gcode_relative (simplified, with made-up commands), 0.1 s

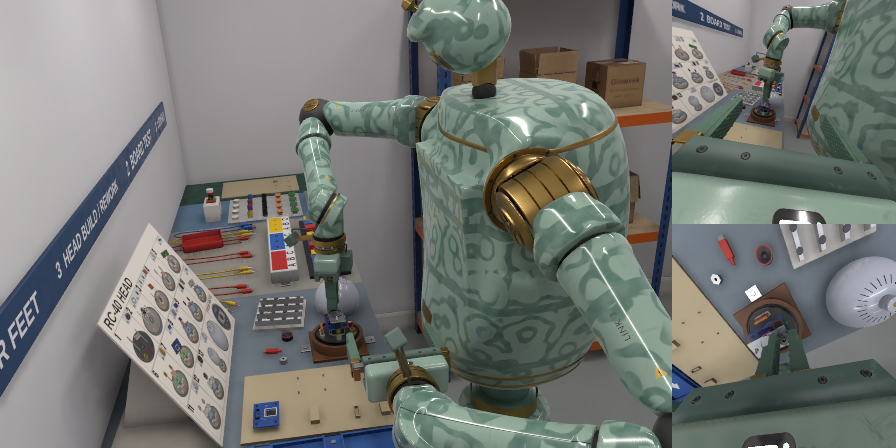R 302 -195 94, 1 0 -100, -27 -96 0, 14. L 243 144 208, 2 -100 -1, -100 -2 0, 110. Base. Camera 380 923 718, -8 -92 -37, -99 11 -7

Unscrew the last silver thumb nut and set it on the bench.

T1 G91 G1 X0.0 Y0.9 Z0.0 A0.0 B0.3 C12.5 S9.6
